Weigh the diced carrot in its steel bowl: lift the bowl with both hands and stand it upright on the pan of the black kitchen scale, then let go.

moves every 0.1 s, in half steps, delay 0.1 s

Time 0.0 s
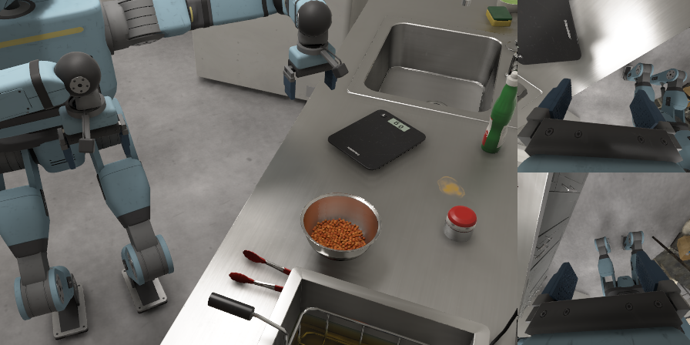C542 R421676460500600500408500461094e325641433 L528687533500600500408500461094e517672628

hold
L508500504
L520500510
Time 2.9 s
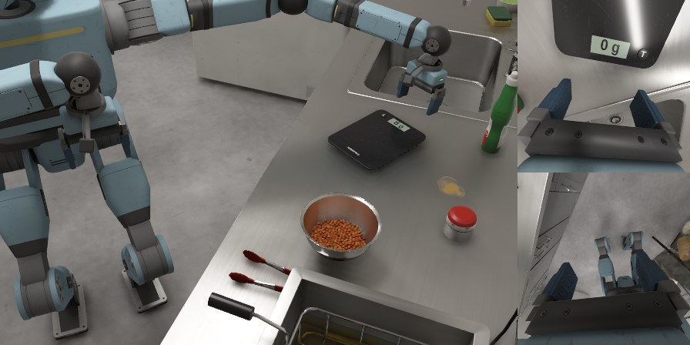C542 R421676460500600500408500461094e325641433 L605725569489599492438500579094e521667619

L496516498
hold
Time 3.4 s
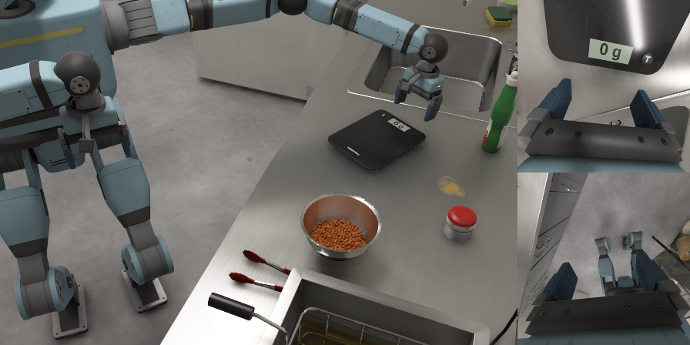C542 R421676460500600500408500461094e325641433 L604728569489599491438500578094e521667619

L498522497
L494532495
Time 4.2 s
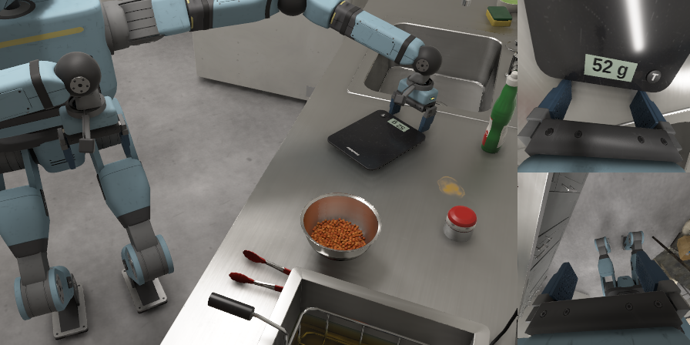C542 R421676460500600500408500461094e325641433 L600736566489599492438500578094e521668619

L451498477500494500500e485542536
L439498468498494501500e481548539
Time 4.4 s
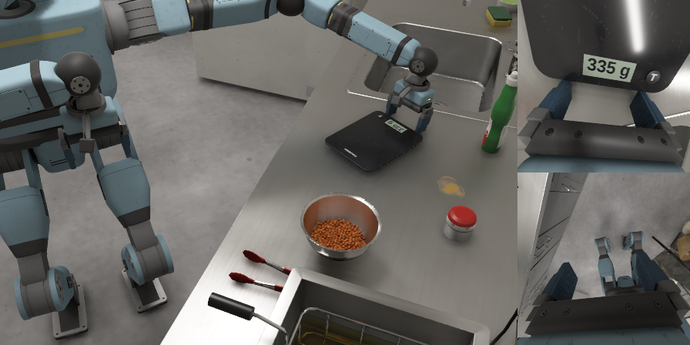C542 R421676460500600500408500461094e325641433 L598736565489599492437500577094e520670622

L437500469498494501500e482538533
L441500471500492500500e483526530
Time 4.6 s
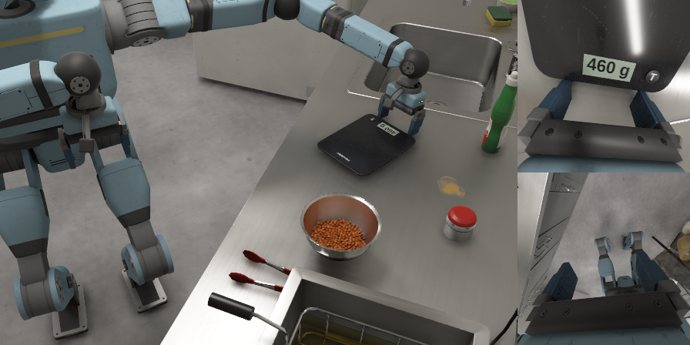C542 R421676460500600500408500461094e325641433 L591736562490599491435500576094e518676627

L440500470500492500500
L442500468498494501500
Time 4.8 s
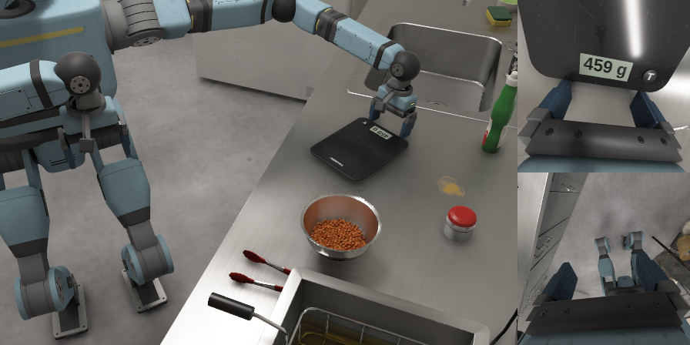C542 R421676460500600500408500462094e325641433 L585736558490599491432500574094e516678630

L442498466498494501500
L443498467500494500500
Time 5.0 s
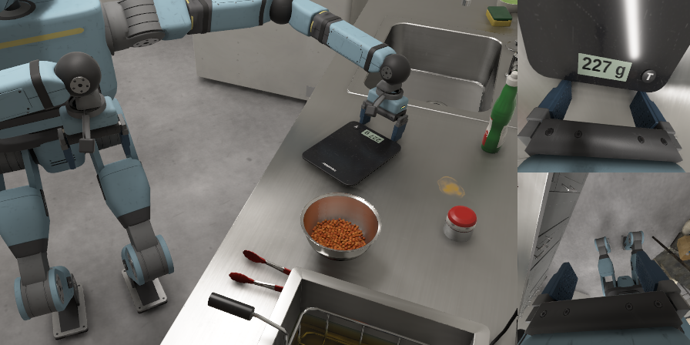C542 R421676460500600500408500461094e325641433 L578736555490599490431500572094e514681632

L443498467500494500500
L444500464500492503500
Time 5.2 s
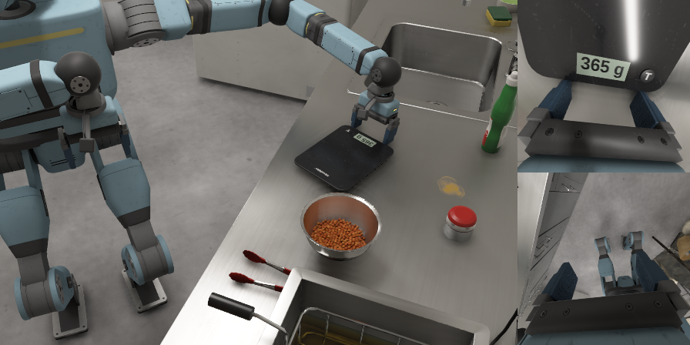C542 R421676460500600500408500461094e325641433 L570735551491599490428500570094e513683634

L444500464500492503500
L445500463500494500500
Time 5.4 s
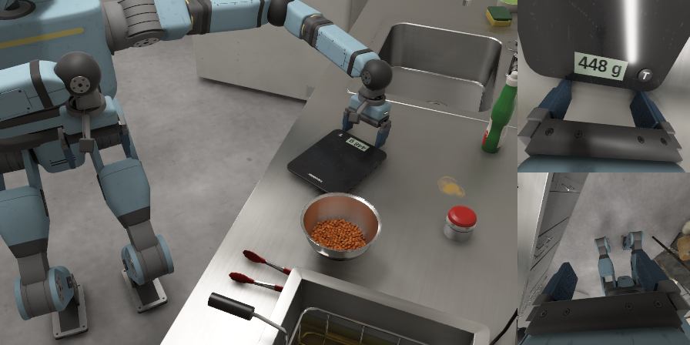C542 R421676460500600500408500461094e325641433 L564736547491599490426500567094e513684635

L445500463500494500500e502492499
L445498463498494501500e505486494
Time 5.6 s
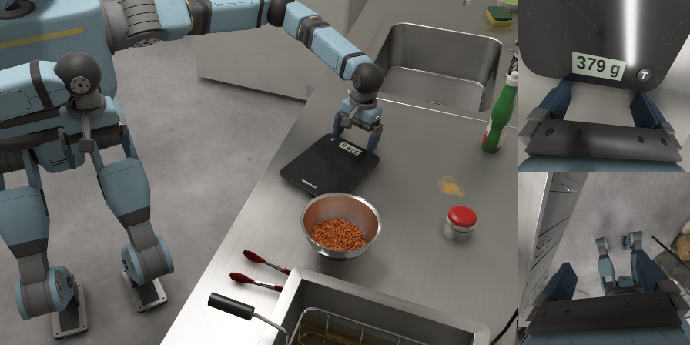C542 R421676460500600500408500461094e325641433 L560736544491599490424500565094e513684634

L445500463498494501500e505488494
L449500461500494500500e509490486
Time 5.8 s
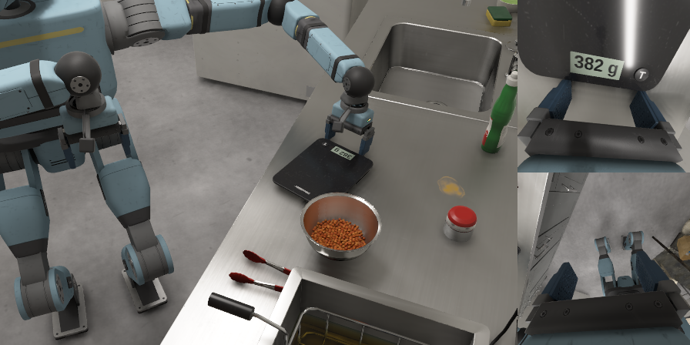C542 R421676460500600500408500461094e325641433 L552736539492599489422500563094e513682634

L449500461500494500500e509490486
L453498463498494501500e511484482
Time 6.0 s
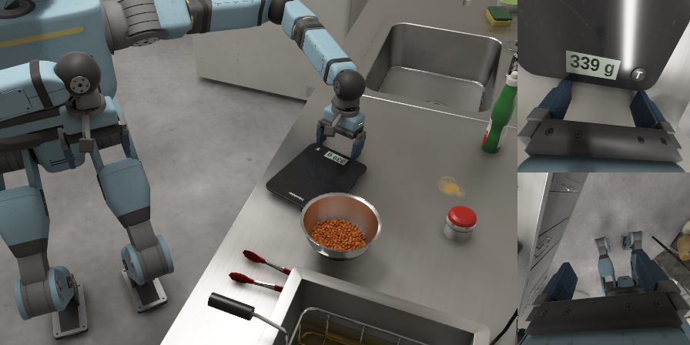C542 R421676460500600500408500461094e325641433 L548736536492599489421500561094e514681633

L460498470498496501500
L473498477500498500500
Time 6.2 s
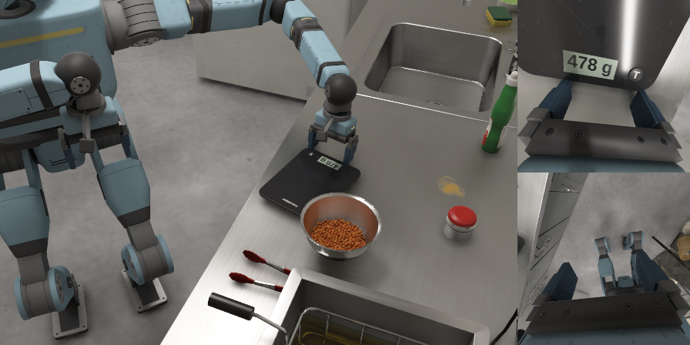C542 R421676460500600500408500461094e325641433 L541736531492599489419500559094e516679631

L484500485
L491500492498500501500
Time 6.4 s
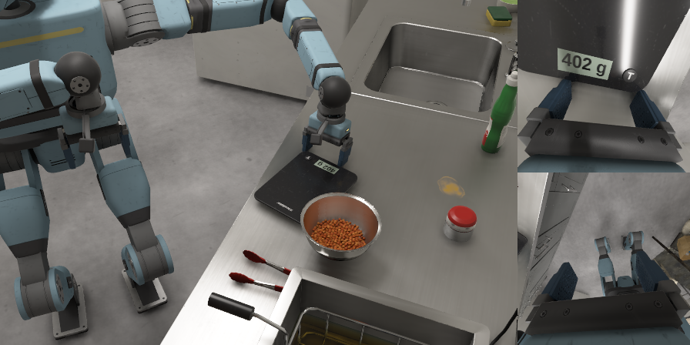C542 R421676460500600500408500461094e325641433 L539735529492599489419500558094e516678630

hold
L500500500
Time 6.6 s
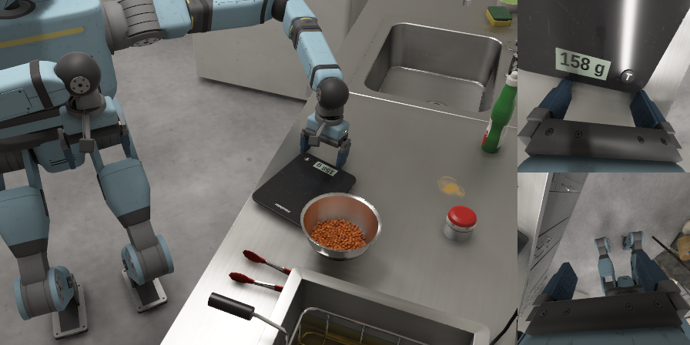C542 R421676460500600500408500461094e325641433 L538736528492599489418500558094e516678629

hold
L503498500
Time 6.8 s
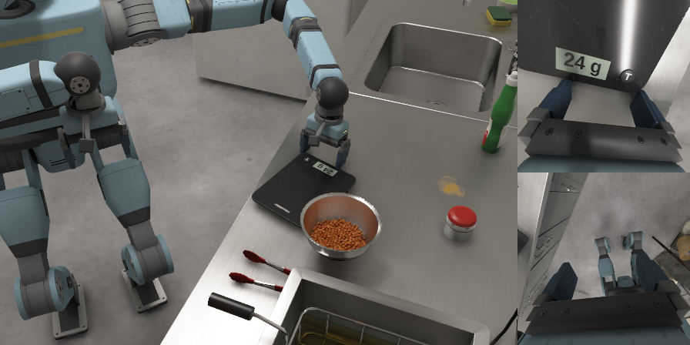C542 R421676460500600500408500461094e325641433 L538736528492599488418500558094e516678629

L507490502
L514480499500500500480
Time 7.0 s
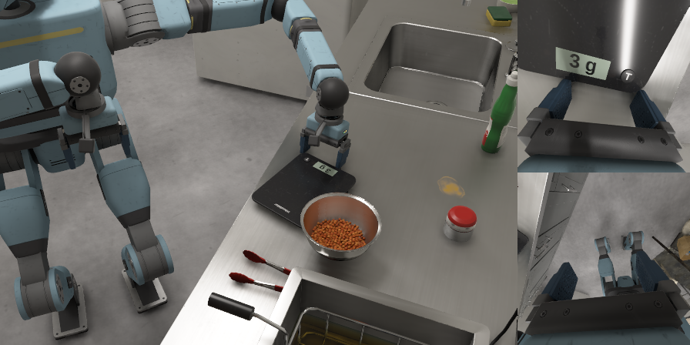C542 R421676460500600500408500461094e325641433 L538735528492599488418500558094e516678629

L526468478
L536462454497502502463
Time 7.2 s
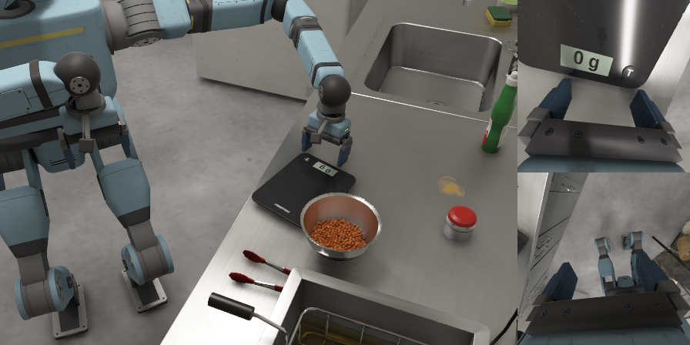C542 R421675460500600500408500462094e325641433 L541732528492599488418500558080e517676627

L536466434489502508500
L533474423481504514480
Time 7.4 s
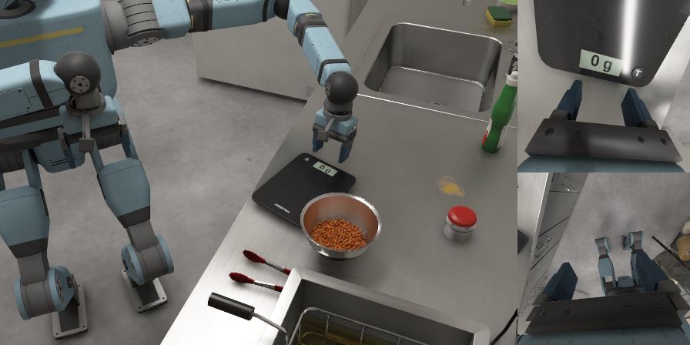C542 R421675460500600500408500461094e325641433 L544729523491599487419500558054e519673624

L526482421476504518500
L519488421474504519480
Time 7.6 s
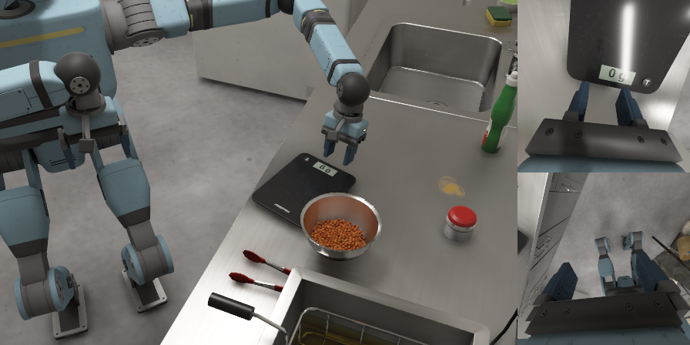C542 R421676460500600500408500461094e325641433 L547726515485597481420500560035e522665617

L515494422474506519500
L512500419474506519500e512456419
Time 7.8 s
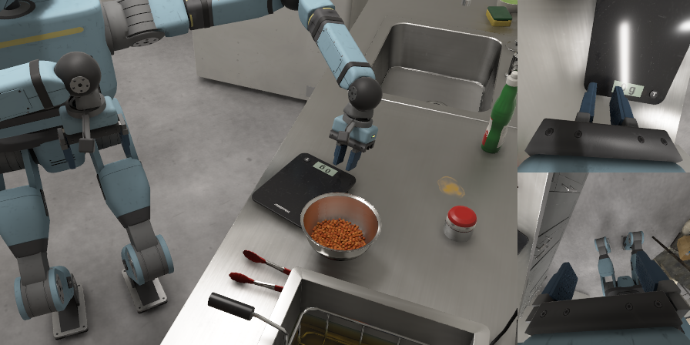C542 R421676460500600500408500461094e325641433 L550725506478593472421499561015e524659610

L509512414479504515500
L503522416486502511500
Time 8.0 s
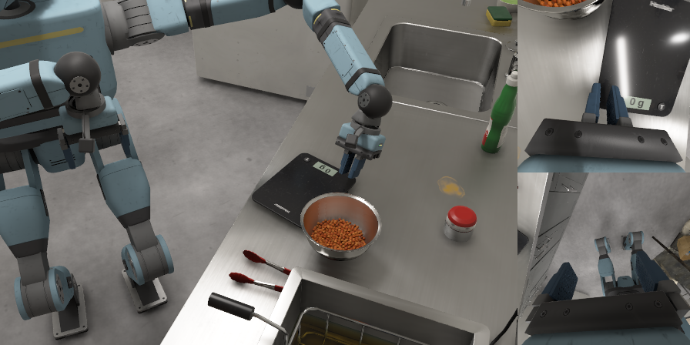C542 R421676460500600500408500461094e325641433 L551724497470588464422499563015e525654601

L491534434492500506500
L484538455
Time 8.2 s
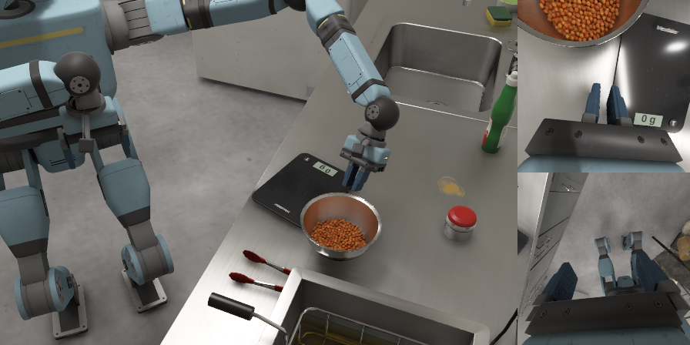C542 R421676460500600500408500461094e325641433 L551726487466585460423499564015e526652590

L485530476
L487522492
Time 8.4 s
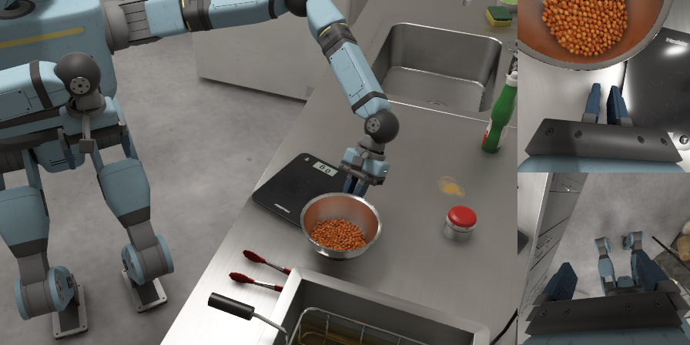C542 R421676460500600500408500461094e325641433 L550731482465584458423499564015e526652584

L486512501
L485506506
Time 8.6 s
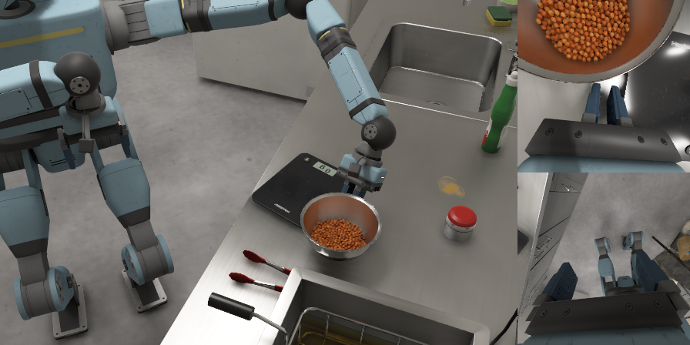C542 R421676460500600500408500461094e325641433 L548733481465584458423500563015e526653583

L483502510
L480502513e497488517
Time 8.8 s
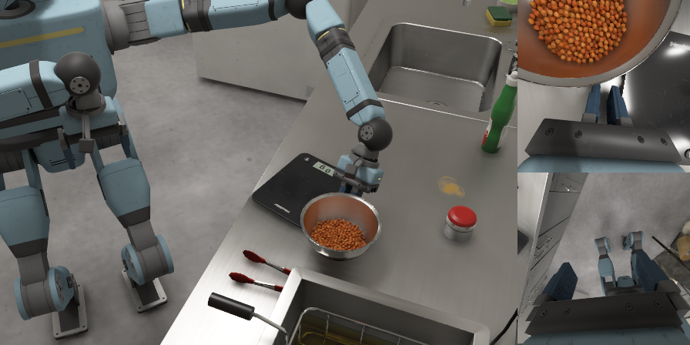C542 R421676460500600500408500461094e325641433 L547734481466584458423500563015e526653584

L481502514e498488514
L479502515500502500500e498490514
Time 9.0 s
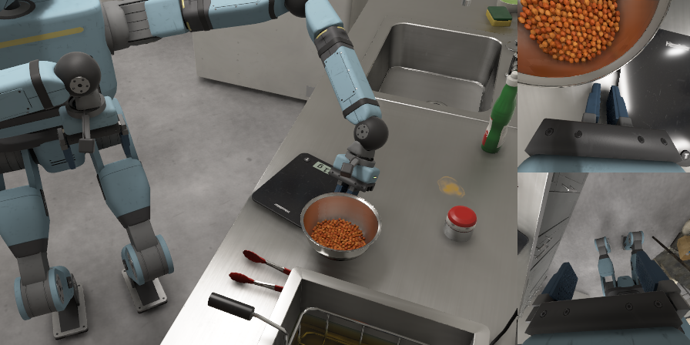C542 R421676460500600500408500461094e325641433 L545734483466584458423500563013e526652586

L482502513
L490502510
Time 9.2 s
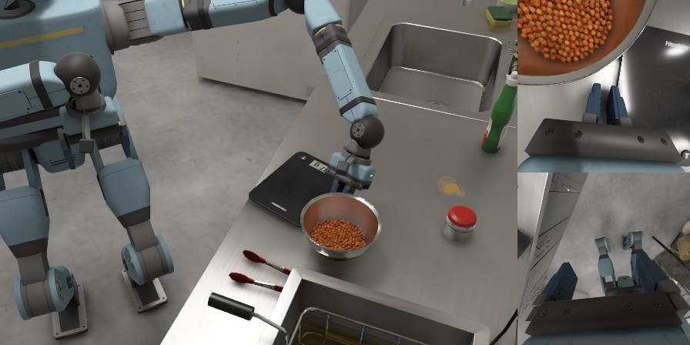C542 R421676460500600500408500461094e325641433 L542734484466584458423500564014e526650587

L495502506
hold
